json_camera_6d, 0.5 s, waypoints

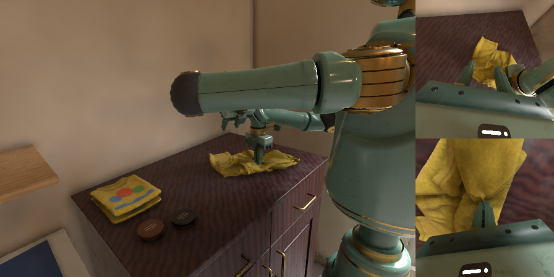R 212 95 996, 7 94 35, 53 26 -81, 3. L 86 -49 906, -17 49 85, 94 -17 28, 44. Base. Camera 487, -6 -94 -35
{"right": {"position": [0.212, 0.095, 0.996], "rotation": [0.845, -0.237, 0.480, 0.531, 0.260, -0.807], "gripper": 0.003}, "left": {"position": [0.086, -0.049, 0.906], "rotation": [-0.288, -0.853, 0.434, 0.943, -0.174, 0.284], "gripper": 0.044}, "base": [0.000, 0.000, 0.000]}

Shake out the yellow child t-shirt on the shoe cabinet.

{"right": {"position": [0.257, 0.064, 1.001], "rotation": [0.874, -0.218, 0.433, 0.481, 0.276, -0.832], "gripper": 0.005}, "left": {"position": [0.086, -0.049, 0.906], "rotation": [-0.288, -0.853, 0.435, 0.943, -0.174, 0.284], "gripper": 0.044}, "base": [0.000, 0.000, 0.000]}
